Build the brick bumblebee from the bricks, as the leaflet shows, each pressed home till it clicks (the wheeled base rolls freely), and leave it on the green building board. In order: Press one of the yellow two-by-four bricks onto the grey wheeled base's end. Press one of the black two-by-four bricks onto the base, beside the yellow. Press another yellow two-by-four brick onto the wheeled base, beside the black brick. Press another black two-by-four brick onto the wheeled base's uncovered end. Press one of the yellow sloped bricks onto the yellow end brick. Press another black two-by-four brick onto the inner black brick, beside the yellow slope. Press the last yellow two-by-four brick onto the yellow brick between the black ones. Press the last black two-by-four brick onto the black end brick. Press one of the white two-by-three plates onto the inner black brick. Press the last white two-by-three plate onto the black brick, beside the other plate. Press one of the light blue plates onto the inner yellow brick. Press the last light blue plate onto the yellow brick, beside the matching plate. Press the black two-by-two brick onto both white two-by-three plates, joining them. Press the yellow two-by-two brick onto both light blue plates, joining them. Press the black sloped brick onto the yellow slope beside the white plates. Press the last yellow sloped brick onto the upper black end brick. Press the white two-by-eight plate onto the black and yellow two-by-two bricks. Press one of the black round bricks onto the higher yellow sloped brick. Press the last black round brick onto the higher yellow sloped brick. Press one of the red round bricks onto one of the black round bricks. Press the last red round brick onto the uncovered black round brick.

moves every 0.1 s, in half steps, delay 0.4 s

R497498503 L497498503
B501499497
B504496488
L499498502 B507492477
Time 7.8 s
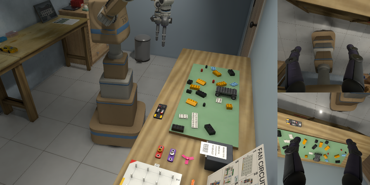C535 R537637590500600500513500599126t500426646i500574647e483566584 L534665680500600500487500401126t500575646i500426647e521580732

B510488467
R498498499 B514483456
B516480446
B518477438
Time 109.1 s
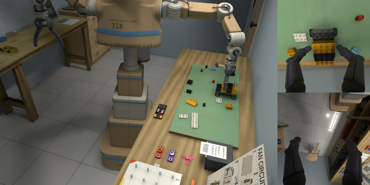C535 R381623536500600500599500489126t500426646i500574647e373552590 L636700562499600500536500593071t500544646i500457646e625601606

L552496603498484499500
L555498606499484497500
L553498605501484498500
L551496602501484498500
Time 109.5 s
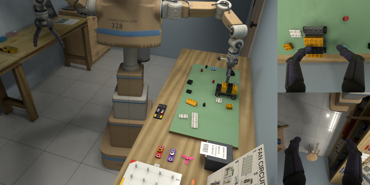C535 R381623536500600500599500490126t500426646i500574647e373552590 L641693572500600500531500595071t500544646i500457646e626599615

L554496603499484497500e488498547
L553498605499484497500
L551506602502484496500
L550516597502484496500
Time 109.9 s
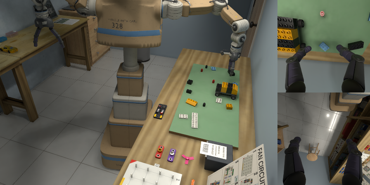C535 R381623536500600500599500489126t500426646i500574647e373552590 L653693594501600500519500598071t500544646i500457646e624597630

L542536578501486498500
L528550554501488498500
L514544528
L504530511
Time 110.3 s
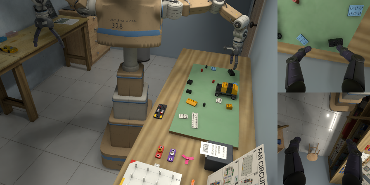C535 R381623536500600500599500489126t500426646i500574647e373552589 L665694617502600500507500600071t500544646i500457646e621596638

L498516504
L497504501
hold
hold
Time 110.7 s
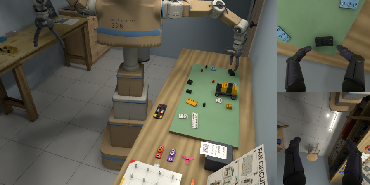C535 R381623536500600500599500489126t500426646i500574647e373552589 L671704627503600500500500600071t500544646i500457646e622603635

hold
L498506504499498497500
L498516504
L498524504
L498528504
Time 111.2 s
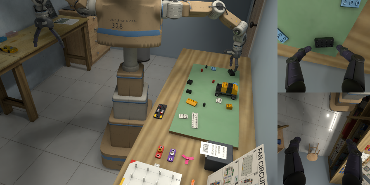C535 R381623536500600500599500489126t500426646i500574647e373552589 L671706627503600501500499600071t500544646i500457646e622605635

L501524503e499536488
L499518502e498538490
Le498524495
L497500503
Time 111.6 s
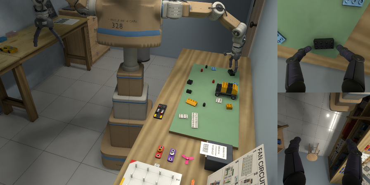C535 R381623536500600500599500489126t500426646i500574647e373552589 L671710627504600500499500600071t500544646i500457646e622607634

hold
Lt500495500i500505500
hold
Lt500495500i500505500
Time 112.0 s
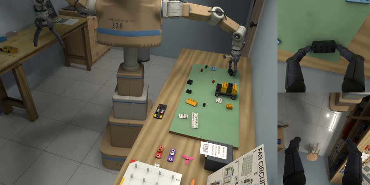C535 R381623536500600500599500490126t500426646i500574647e373552589 L671714627504600500499500600071t500544646i500457646e622614633

Lt500495500i500505500
Li500505500
Lt500495500i500509500
Lt500483497i500527494
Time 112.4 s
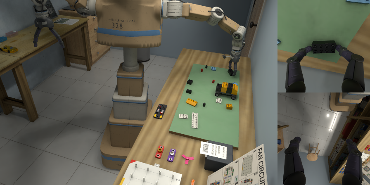C535 R381623536500600500599500489126t500426646i500574647e373552589 L671714627504600500499500600065t500541646i500460646e622614633

Lt500471492i500542486
Lt500467490i500545482
Lt500465489i500546481
hold
Li500547481
hold
L498494504
L499484502
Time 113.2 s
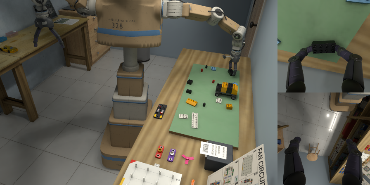C535 R381623536500600500599500489126t500426646i500574647e373552589 L671714627504600500499500600057t500537646i500464646e622614633

L496470500
L490446493499502502500
L482428481499504502500
L467424457500510500500
L450432436500514500500
L440450420500516500500
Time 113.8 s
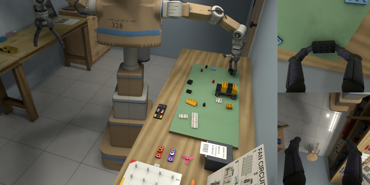C535 R381623536500600500599500489126t500426646i500574647e373552589 L671711627504600500499500600057t500537646i500464646e622612634

L434470409499516502500
L435486407499516502500
L433492406499516502500
L432494408499516502500e514496454
